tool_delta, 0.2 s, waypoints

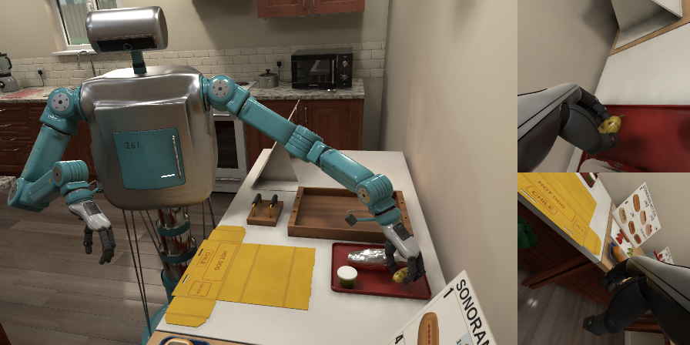R -457 554 775, -17 96 -24, 82 0 -57, 59, tips 15 10 124, 21 84 125, 4 84 125. L 316 634 729, 4 100 4, -57 -1 82, 21, tips 16 -28 124, 21 -64 125, 4 -63 125. Base. Camera 670, -3 41 91, 100 7 0

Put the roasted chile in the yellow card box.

R500500500500500500501t500500500i500500500m500500500 L500499459500500502485t501489497i500507498m500504498 B500500500
